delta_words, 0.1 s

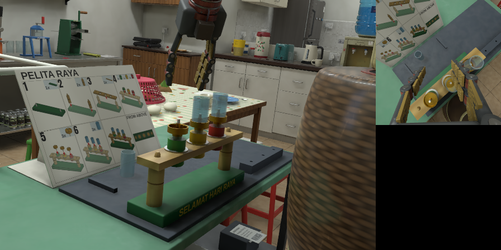R 4 119 897, -14 88 45, 96 1 28, 60. Camera 410, 2 25 97, 100 -9 0

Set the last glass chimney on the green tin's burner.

R left 40 down 26 away 20 tipaway 2 ccw 2 tipleft 1
